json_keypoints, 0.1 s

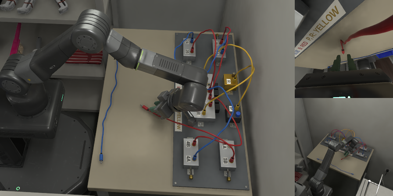R 578 -88 861, -53 35 -78, -55 -83 1, 20. Base. Camera 584 -811 1948, -3 57 -82, 100 5 0
{"arm": {"points": [641.8, -129.4, 954.3, 589.6, -71.2, 861.1, 567.2, -104.8, 861.4]}, "base": [0.0, 0.0, 0.000]}

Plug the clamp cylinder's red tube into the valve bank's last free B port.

{"arm": {"points": [641.7, -128.1, 940.5, 589.4, -68.3, 848.2, 566.7, -101.8, 848.3]}, "base": [0.0, -0.1, 0.000]}
